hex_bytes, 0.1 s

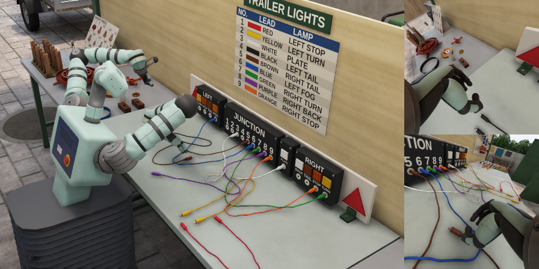R -78 1063 1705, 41 87 26, 53 0 -84, 7, tips 15 26 91, 15 53 92, 5 37 62. L -250 927 2086, 44 90 -7, 38 -26 -89, 12, tips 15 -22 90, 14 -57 91, 5 -37 62. Base. Camera 1918, 0 50 87, 100 0 0

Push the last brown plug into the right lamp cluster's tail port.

8028008307F77FF80CDE27FF7EC8007FA814800800800800800800800800800800DAB800800800800800800800800800800800800
